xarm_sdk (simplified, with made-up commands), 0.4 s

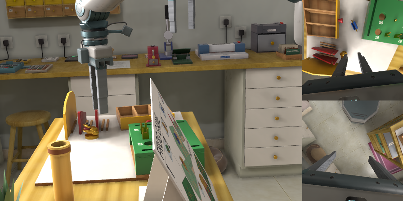R 600 -36 249, 0 0 -100, 0 100 0, 128. L 469 609 107, 0 0 -100, -86 51 0, 40. Base. Camera -269 1406 406, 56 -78 -26, -82 -57 -4
right.set_servo_cartesian([600.1, -36.3, 249.1, -179.9, -0.1, 180.0])
right.set_gripper_position(850)
left.set_servo_cartesian([469.5, 609.3, 106.9, -179.8, -0.2, -120.7])
left.set_gripper_position(265)
base.move(0.0, 0.0, 0.0)

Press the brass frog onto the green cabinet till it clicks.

right.set_servo_cartesian([600.2, -36.3, 249.0, -179.9, -0.1, 180.0])
left.set_servo_cartesian([501.1, 603.8, 86.1, -179.8, -0.3, -117.4])
base.move(0.0, -0.1, 0.0)
